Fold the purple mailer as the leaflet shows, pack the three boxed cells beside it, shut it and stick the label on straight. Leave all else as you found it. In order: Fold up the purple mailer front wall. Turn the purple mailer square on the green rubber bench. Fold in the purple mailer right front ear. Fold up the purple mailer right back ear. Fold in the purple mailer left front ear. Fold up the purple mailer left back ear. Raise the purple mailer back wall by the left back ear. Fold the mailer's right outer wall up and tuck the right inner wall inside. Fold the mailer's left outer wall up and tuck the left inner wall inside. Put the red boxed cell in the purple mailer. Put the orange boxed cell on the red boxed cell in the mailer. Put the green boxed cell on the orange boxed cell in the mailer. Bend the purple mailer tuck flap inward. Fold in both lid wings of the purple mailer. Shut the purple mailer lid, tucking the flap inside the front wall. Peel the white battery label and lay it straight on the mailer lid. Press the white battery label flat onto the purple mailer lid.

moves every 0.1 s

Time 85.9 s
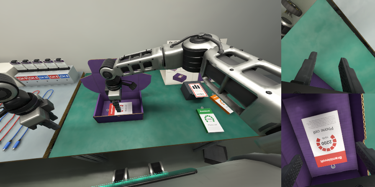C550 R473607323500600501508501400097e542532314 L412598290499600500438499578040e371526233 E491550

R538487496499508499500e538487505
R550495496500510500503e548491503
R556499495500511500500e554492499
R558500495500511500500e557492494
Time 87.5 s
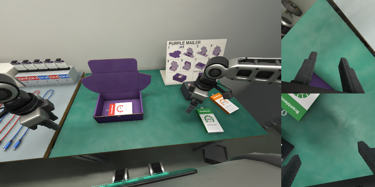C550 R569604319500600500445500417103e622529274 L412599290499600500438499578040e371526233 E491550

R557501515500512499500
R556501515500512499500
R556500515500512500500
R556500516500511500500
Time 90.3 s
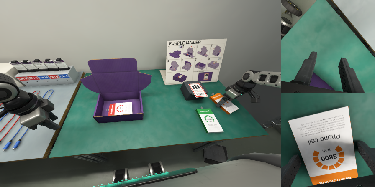C550 R636630336500600500408500460103e619536278 L412598290499600500438499578040e371527233 E491550

hold
hold
hold
hold
hold
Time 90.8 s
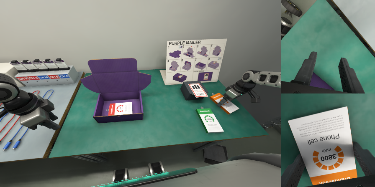C550 R636630336500600500408500460084e619536278 L412598290499600500438499578040e371527233 E491550

R500481500
R500461500
R500451500500499500500
R498453499500497500500
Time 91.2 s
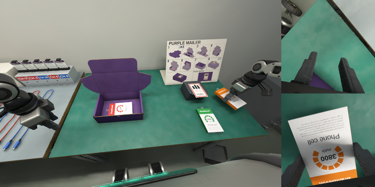C550 R636614336500600500409500459084e623532272 L412598290499600500438499578040e371527233 E491550

R486462496500493500500
R472473492500490500500
R458485489500488500500
R449494486500488500500
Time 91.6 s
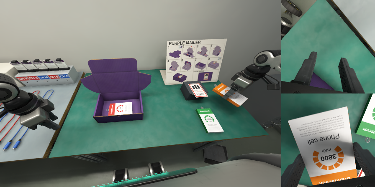C550 R622604332501600500416501445084e626530263 L412598290499600500438499578040e371527233 E491550

R445499485500488500500
R444500485499488500500
R443500485499488501500
R443500485499488501500
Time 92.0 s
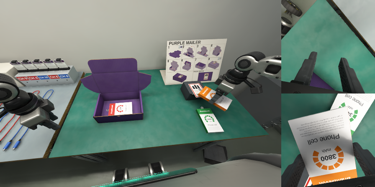C550 R598604326501600500427501431084e627530262 L412598290499600500438499578040e371527233 E491550

R444501484500489501500e495495514 Le501500500
R443500485500488501500
R443500485500488500500
R444500485499488500500
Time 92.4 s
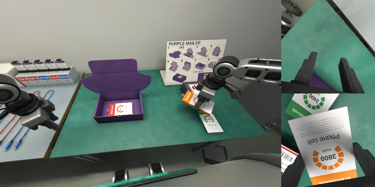C550 R573605319501600500441501419084e624529270 L412599290499600500438499578040e371528233 E491550

R444500488499488501500e481493536 Le501500500
R443500491500489501500e474492541
R443499496500489500500e470494543 Le501496500
R443500499500488500500e463495544
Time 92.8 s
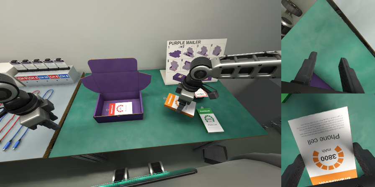C550 R548604317501600500456501410084e613526287 L412598290499600500438499578040e371527233 E491550

R442500502500488501500
R442500504500488501500
R442500505500488500500
R442499506500488500500e446500530
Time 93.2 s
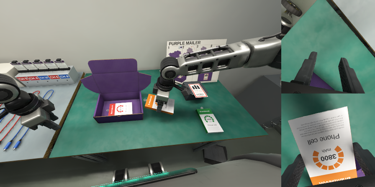C550 R523604318501600500473500404084e593526305 L412599290499600500438499578040e371526233 E491550

R442499506500488501500e447501524
R442499506500488501500e446504519
R442500505500489500500e446503514
R442500505500489500500 Le500502500
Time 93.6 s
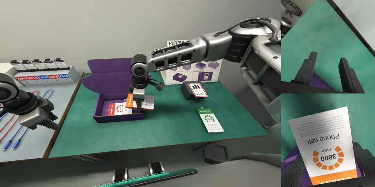C550 R498603321501600500490500401084e569525314 L412597290499600500438499578040e371525233 E491550

R442499505500488501500
R444500505501488501500
R453508504501490500500
R463513505500493501500
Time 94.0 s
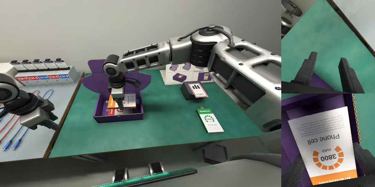C550 R475606323501600500506500400084e546530314 L412599290499600500438500578040e372526233 E491550

R478522505500496501500
R491530504
R498535504501499500500
R500534503
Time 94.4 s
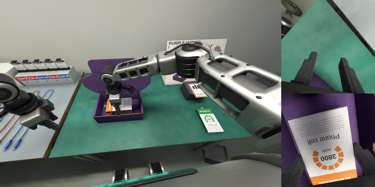C550 R471619324501600500509500400084e538538312 L412598290499600500438499578040e371526233 E491550

R501526502
R501517501
R500508500e498502499
Re499498500
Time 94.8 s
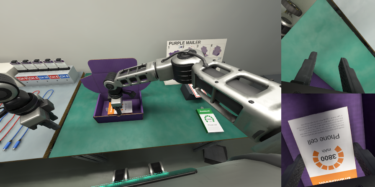C550 R471625325501600500509500400084e537543311 L412598290499600500438499578040e371526233 E491550

hold
hold
hold
hold
R500500500500500500513
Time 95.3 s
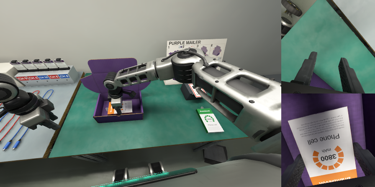C550 R471625325501600500509500400088e536543311 L412598290499600500438499578040e371526233 E491550

hold
hold
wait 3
R500491499
R500476498
